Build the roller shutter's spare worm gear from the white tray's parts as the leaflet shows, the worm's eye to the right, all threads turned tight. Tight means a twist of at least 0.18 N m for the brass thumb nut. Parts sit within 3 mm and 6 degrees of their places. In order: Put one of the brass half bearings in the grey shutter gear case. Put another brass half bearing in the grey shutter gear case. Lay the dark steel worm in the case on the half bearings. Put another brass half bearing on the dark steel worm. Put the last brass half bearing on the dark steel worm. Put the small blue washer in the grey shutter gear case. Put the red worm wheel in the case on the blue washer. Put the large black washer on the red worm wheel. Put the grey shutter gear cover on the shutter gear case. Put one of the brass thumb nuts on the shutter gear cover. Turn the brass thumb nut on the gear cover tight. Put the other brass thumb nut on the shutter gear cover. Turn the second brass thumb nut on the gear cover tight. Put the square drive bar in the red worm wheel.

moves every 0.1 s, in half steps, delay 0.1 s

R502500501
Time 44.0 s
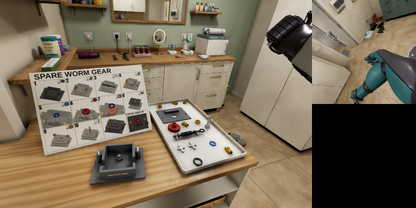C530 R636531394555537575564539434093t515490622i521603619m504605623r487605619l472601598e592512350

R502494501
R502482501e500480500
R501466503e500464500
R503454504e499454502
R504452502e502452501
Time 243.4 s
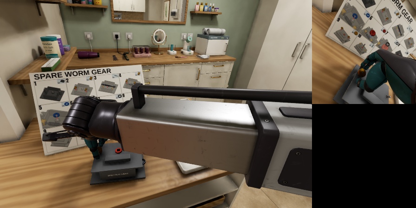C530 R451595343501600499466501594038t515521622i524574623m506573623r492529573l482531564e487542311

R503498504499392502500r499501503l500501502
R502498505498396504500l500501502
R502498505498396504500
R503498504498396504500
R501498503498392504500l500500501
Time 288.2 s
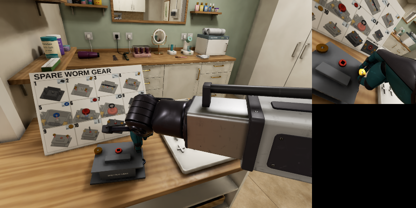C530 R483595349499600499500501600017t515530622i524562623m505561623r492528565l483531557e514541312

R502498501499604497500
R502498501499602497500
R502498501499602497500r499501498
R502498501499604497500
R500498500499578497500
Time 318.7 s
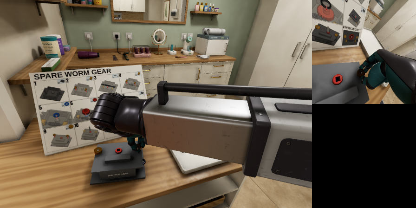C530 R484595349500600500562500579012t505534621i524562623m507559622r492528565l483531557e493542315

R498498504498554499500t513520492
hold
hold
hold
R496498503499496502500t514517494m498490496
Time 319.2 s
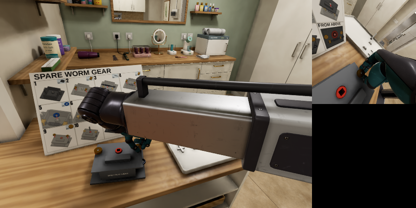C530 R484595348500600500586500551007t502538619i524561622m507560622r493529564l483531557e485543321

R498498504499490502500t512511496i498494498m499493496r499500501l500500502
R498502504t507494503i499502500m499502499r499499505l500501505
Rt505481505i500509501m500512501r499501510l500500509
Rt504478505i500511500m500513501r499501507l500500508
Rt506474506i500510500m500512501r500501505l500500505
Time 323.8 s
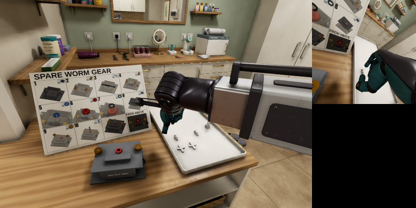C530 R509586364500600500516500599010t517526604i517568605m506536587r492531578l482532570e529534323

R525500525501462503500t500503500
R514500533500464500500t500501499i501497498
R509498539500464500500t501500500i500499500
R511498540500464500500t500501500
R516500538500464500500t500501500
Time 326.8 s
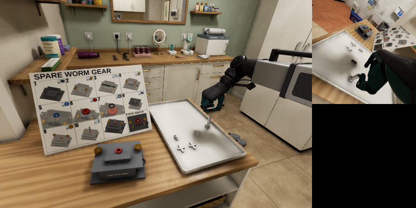C530 R559589397499600500405499468007t518529604i518567605m506536587r492531578l482532570e590537385

R504500502
hold
hold
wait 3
R502514501
R502530501
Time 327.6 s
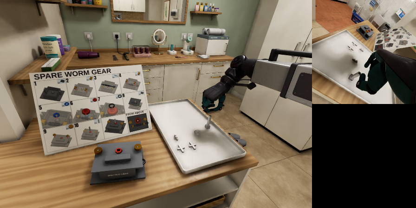C530 R560589397499600500406499466007t518529604i518567605m506536587r492531578l482532570e591537386

R502538501
R502536501
R502526501
R502518501
hold
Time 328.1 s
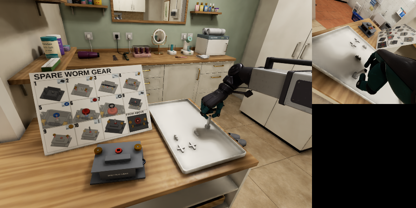C530 R560598397499600500406499466007t518529604i518567605m506536587r492531578l482532570e591544386

hold
Rt500501501i500498500
Rt500505500i501495499
hold
Rt500504500i501495499
Ri500495499
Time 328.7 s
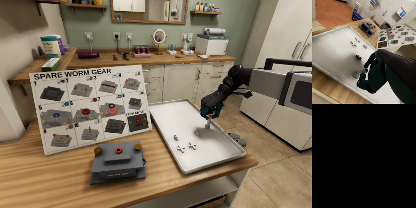C530 R560599397499600500406499466003t518532604i518564605m506536587r492531578l482532570e590545386

Rt500501500
Rt500502500i500496499
Rt500503500i501496499
Rt500500499i500499499
Rt501503498i501497498m500500498r500499498l500500499
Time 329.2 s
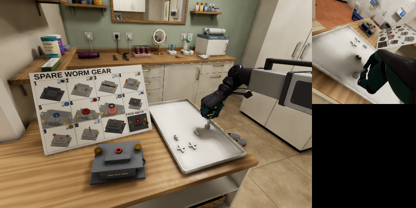C530 R560599397499600500406499466000t517535604i519558604m506536587r492531578l482532570e590545386

Rt501506496i501494496m500498496r500499496l501499496
Rt501507496i501493496m500498496l502499496
Rt500507496i501492496m500498496r500499496l502500496
R502496501t500508496m500498496r500499496l502500496
R502492501m500498496r500499496l501499496
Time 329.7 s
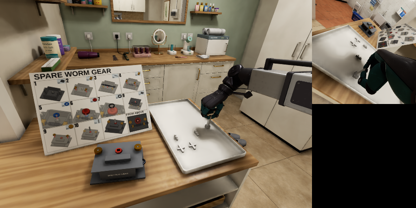C530 R560599397499600500406499466000t518537603i519557603m507534583r492530575l483531566e590545386

R502486501m500499496r500499496l501499496
R502482501m500499496r500499496l500499496
R502480501m500499496r500499496
R502482501m500499496r500499496l500500497
R502488501m500499496r500499496
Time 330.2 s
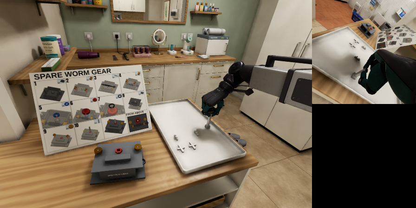C530 R560595397499600500406500466000t517537604i519557604m507532577r492529569l484530560e590542386

hold
Rm500500497r500500497l500501499
hold
hold
Rm500501498r500501498
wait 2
R504480502
R502456501
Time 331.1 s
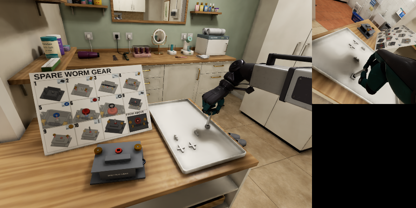C530 R560593397499600500406499466000t517537604i519557604m507533570r492529564l483531557e590541386

R493434496502500501500
R481420488508500502500
R455428474511502506500
R427444459511504508500
R414462450514506512500
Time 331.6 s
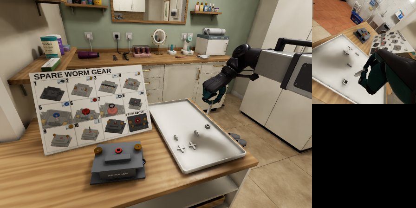C530 R555577394498600505406499467000t517537604i519557604m507533570r492529564l483531557e587527380

R408474447517506516500
R406482446516506517500
R406486446511506517500
R406490446506506514500
R405494448502506513500
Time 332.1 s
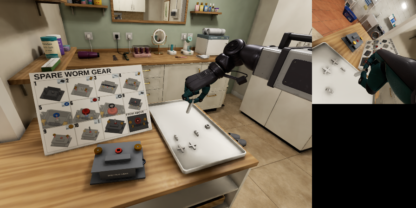C530 R529570380487597518404492472000t517537604i519557604m507533570r492529564l483531557e572523360

R405496449499506511500
R405500449495506509500
R403504449491506504500
R403508449487506500500
R402512450485506494500
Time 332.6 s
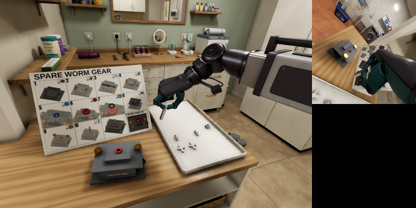C530 R505569367481597518404486477000t517537604i519557604m507533570r492529564l483531557e554524347

R402516450484506487500
R401518452484506483500
R403522453483504482500
R418528459486504484500t502507495r499500498
R437530469490504488500
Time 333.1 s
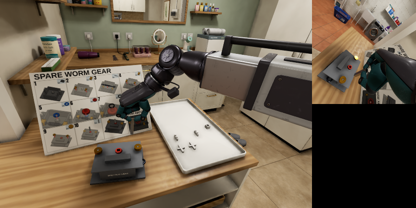C530 R476574351496600503401496484000t517537604i519557604m507533570r492529564l483531557e525525342

R462528482495502493500
R483524493
R496514498
R502504501
hold
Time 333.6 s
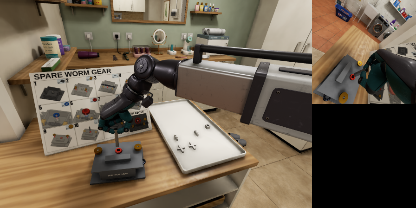C530 R467581346503600499401502486000t518537604i519557604m507533570r492529564l483531556e513529340

hold
hold
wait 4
R504512502502500501500
R504524502506500501500
R504524502
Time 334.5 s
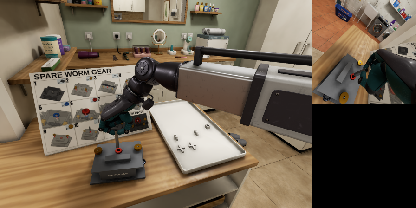C530 R467582346502600500401502486000t518537604i519557604m507533570r492529564l483531556e514530339

R503516504503500499500
R503512504
R502510501502500501500
R502508501
R502506501
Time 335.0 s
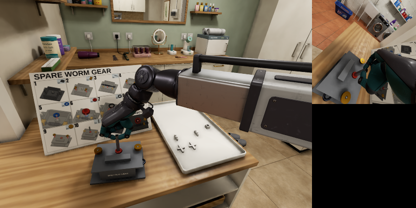C530 R467587346502600503401502486000t518537604i519557604m507533570r492529564l483531556e514534338

hold
hold
R503500504
hold
hold
R502498501
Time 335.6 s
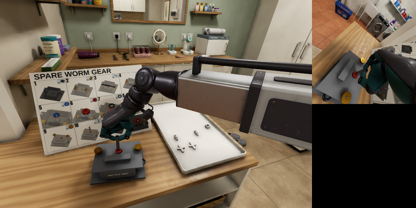C530 R467588347502600503401502486000t518537604i519557604m507533570r492529564l483531556e514535338

R502500501
R502506501
R504510502t500504497i501495497r500500499
R504508502t500501500i500499500r500500499
R501504503t500499500i500501500r499500500
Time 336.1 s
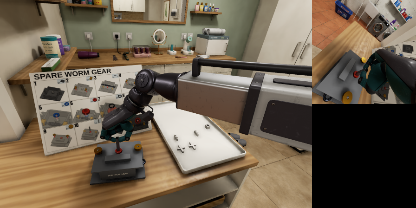C530 R467590346502600503401502486000t518537604i519557604m507533570r492529564l483531556e514536338

R501502503r499500500
Rt500499500i500501500r500500499
Rt500498500r500500499
Rt500495501i499504501
Rt500491500i499509501m500502505r500501504l500499504
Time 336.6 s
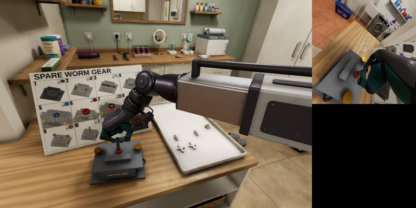C530 R467590347502600503401502486000t518535604i519559604m507533570r492529564l483531556e514537338

R502498501t500493500i499508501m500501510r500501506l500500505
R502496501t499498499i499504500m500501507l500500507
R502488501m499502510r500502509l500501509
R504476502t500499500i500502500m499502505l500501508
R504466502t499494501i499506500m500502505r499501506
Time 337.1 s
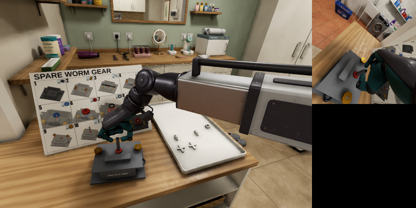C530 R467588346502600503401502486007t517529604i518567605m506534581r492530574l482531565e514536338

R505458503502502505500t499491501i499509500m500501503
R512448507506500514500t499491502i499510500m500501503l500501502
R525446513510500523500t499492502i499508501l500501502
R537454520511500531500m500500502
R544464523513500532500
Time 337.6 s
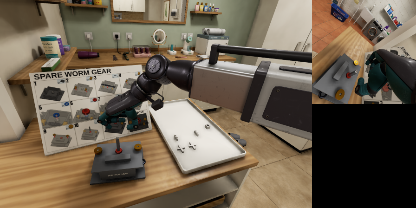C530 R470576348489599509401490486025t516517606i516579606m506536585r491531578l482532570e521528337

R546470524512500529500m500500501
R542474522510500523500
R533480520507500517500
R522486514503500511500
R511492508
